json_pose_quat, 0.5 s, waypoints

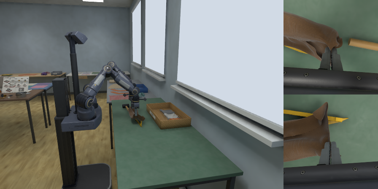R 494 -101 110, 0 0 -100, 1 -100 0, 2. L 494 111 109, 0 0 -100, -21 98 0, 2. Base. Camera 260 -1587 688, 19 95 -25, 98 -19 0
{"right": {"position": [0.494, -0.101, 0.110], "rotation": [0.001, -1.000, -0.005, 0.001], "gripper": 0.002}, "left": {"position": [0.494, 0.111, 0.109], "rotation": [0.002, -0.107, 0.994, -0.002], "gripper": 0.002}, "base": [0.000, 0.000, 0.000]}

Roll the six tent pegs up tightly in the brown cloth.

{"right": {"position": [0.493, -0.090, 0.112], "rotation": [0.000, -1.000, -0.001, 0.000], "gripper": 0.000}, "left": {"position": [0.492, 0.122, 0.110], "rotation": [0.002, -0.107, 0.994, -0.001], "gripper": 0.000}}
